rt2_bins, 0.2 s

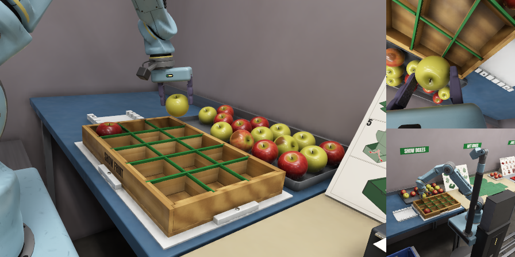R 522 312 122, 10 -12 -99, -67 72 -15, 64. Base. Camera 106 -357 299, 58 75 -30, 80 -59 8

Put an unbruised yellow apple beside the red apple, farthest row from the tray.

0 92 121 128 124 142 128 40 128 128 128
